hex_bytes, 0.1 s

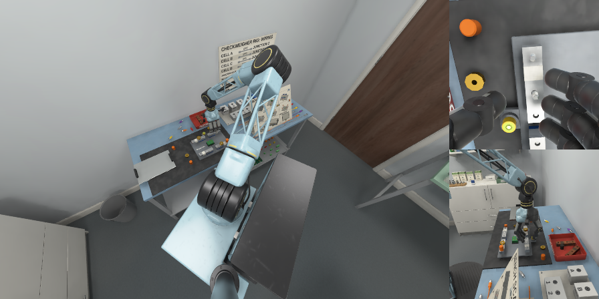R -94 861 818, 0 100 0, 40 -1 -92, 37, tips 0 -31 176, 30 29 178, 0 29 178, -30 29 178. Base. Camera 967, 0 82 57, 100 0 0

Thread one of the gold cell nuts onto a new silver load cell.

7C87617F6806801A25C0B800800800800800800800800800800800800800800800
